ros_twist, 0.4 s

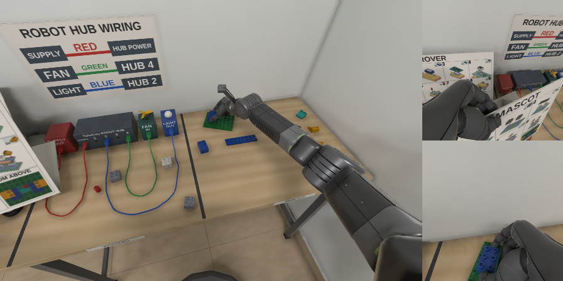R 719 -124 41, 21 59 -78, 94 -34 0, 27, tips 15 17 124, 15 74 125, 7 45 63, -10 43 56, -22 42 51. L 438 580 351, -13 -64 -76, -94 -16 29, 0, tips 16 -41 124, 21 -53 126, 5 -51 124, -12 -48 121, -28 -50 110. Base. Head -9 45. Camera 97 -10 572, 66 -11 -74, -16 -99 1

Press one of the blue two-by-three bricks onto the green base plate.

right_twist: {linear: {x: 0.000, y: -0.001, z: -0.005}, angular: {x: 0.00, y: 0.00, z: 0.00}}
right_gripper: {position: 0.012}
right_thumb: {thumb_x: 0.000, thumb_y: 0.000, thumb_z: 0.000}
right_index: {index_x: 0.000, index_y: 0.000, index_z: 0.000}
right_middle: {middle_x: 0.000, middle_y: 0.000, middle_z: 0.000}
right_ring: {ring_x: 0.000, ring_y: 0.000, ring_z: 0.000}
right_little: {little_x: 0.000, little_y: 0.000, little_z: 0.000}
left_twist: {linear: {x: 0.000, y: 0.000, z: 0.000}, angular: {x: 0.00, y: 0.00, z: 0.00}}
left_gripper: {position: 0.000}
left_thumb: {thumb_x: -0.003, thumb_y: 0.001, thumb_z: 0.003}
left_index: {index_x: 0.000, index_y: 0.000, index_z: 0.000}
left_middle: {middle_x: 0.000, middle_y: 0.000, middle_z: 0.000}
left_ring: {ring_x: 0.000, ring_y: 0.000, ring_z: 0.000}
left_little: {little_x: 0.000, little_y: 0.000, little_z: 0.000}
cmd_vel: {linear: {x: 0.000, y: 0.000}, angular: {z: 0.000}}
head: {pan: 0.00, tilt: 0.00}
